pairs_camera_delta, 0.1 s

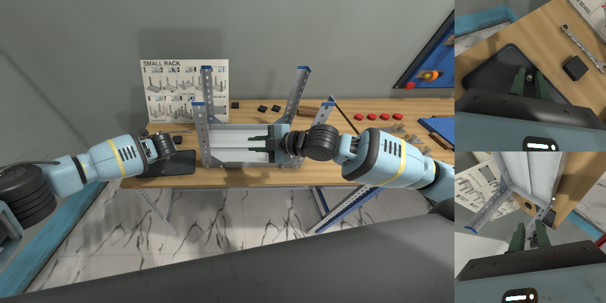R 85 -25 562, -70 -2 71, 6 99 8, 22. L -293 11 720, -41 13 90, 76 -50 42, 22. Base. Head -10 49. Camera 576, 0 -66 -75

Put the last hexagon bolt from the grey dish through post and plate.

R: position x=+0 y=+0 z=+0 | L: position x=+0 y=+0 z=+0 grip=-22 | base forward=+0 left=+0 turn_left=+0.0 | head pan=-0.2 tilt=+0.0
